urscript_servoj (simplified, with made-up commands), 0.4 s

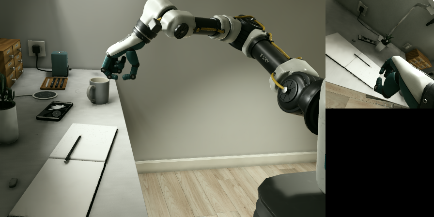R joints 30 107 120 88 -64 42, 502 -429 198, -1 0 -100, 99 -14 -1, 3, tips 18 33 105, 19 59 106, 6 43 73, -10 40 65, -21 39 59. Torso joints 127. Camera 575 342 437, -24 -89 -38, -97 23 8
servoj([0.5192, 1.8643, 2.1016, 1.5288, -1.1232, 0.7262])
rq_move(246)
set_thumb([0.018, 0.033, 0.105])
set_index([0.019, 0.059, 0.106])
set_middle([0.006, 0.043, 0.073])
set_ring([-0.010, 0.040, 0.065])
set_little([-0.021, 0.039, 0.059])
set_torso([0.127])

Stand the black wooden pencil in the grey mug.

servoj([0.1413, 2.0495, 1.9755, 1.4546, -0.7419, 0.8476])
rq_move(233)
set_thumb([0.018, 0.030, 0.107])
set_index([0.018, 0.063, 0.108])
set_middle([0.006, 0.043, 0.074])
set_little([-0.021, 0.039, 0.060])
